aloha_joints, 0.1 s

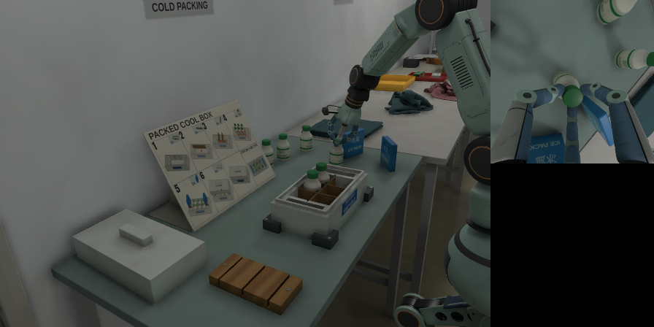R joints 30 12 110 24 28 27, 458 -237 104, 36 -10 -93, 23 -96 19, 28, tips 0 -22 147, 19 11 146, -19 11 146. Torso joints 147. Base. Camera -36 1012 566, 55 -75 -38, -82 -57 -6
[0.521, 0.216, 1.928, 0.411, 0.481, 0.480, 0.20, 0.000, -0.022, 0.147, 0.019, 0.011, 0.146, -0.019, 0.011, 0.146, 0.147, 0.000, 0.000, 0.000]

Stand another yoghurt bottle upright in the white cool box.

[0.522, 0.201, 1.922, 0.397, 0.500, 0.495, 0.09, 0.000, -0.012, 0.142, 0.008, 0.004, 0.140, -0.007, 0.004, 0.141, 0.147, 0.000, 0.000, 0.000]
